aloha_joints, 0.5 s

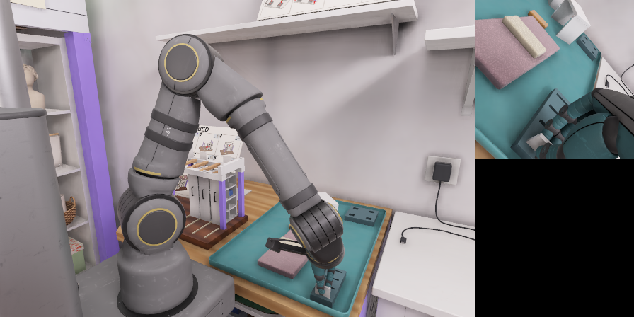R joints 29 14 -43 136 71 47 -128, 257 -255 38, 0 0 -100, 100 0 0, 1, tips 13 32 105, 20 46 105, 6 45 106. Torso joints 491. Base. Camera -244 -393 438, 80 54 -26, 56 -83 -2
[0.504, 0.237, -0.757, 2.367, 1.243, 0.816, -2.231, 0.01, 0.013, 0.032, 0.105, 0.020, 0.046, 0.105, 0.006, 0.045, 0.106, 0.491, 0.000, 0.000, 0.000]

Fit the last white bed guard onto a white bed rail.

[0.479, 0.166, -0.781, 2.361, 1.147, 0.807, -2.135, 0.00, 0.013, 0.039, 0.103, 0.020, 0.045, 0.104, 0.006, 0.041, 0.105, 0.491, 0.000, 0.000, 0.000]
